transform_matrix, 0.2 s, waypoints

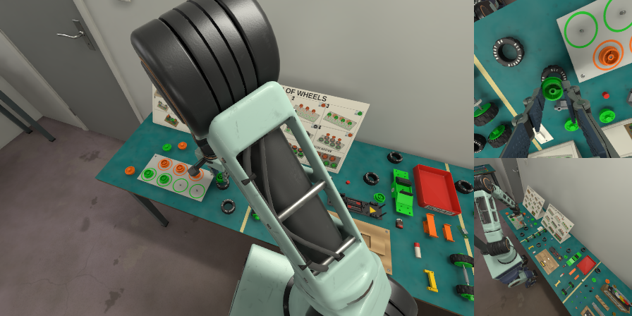R 326 354 101, 13 -1 -99, 13 99 0, 31. Base. Camera -13 160 767, 53 20 -82, 35 -94 0
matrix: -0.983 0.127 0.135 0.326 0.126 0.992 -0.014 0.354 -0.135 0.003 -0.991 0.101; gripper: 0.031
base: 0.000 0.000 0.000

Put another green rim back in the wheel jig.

matrix: -0.983 0.123 0.136 0.308 0.122 0.992 -0.019 0.404 -0.138 -0.002 -0.990 0.101; gripper: 0.024
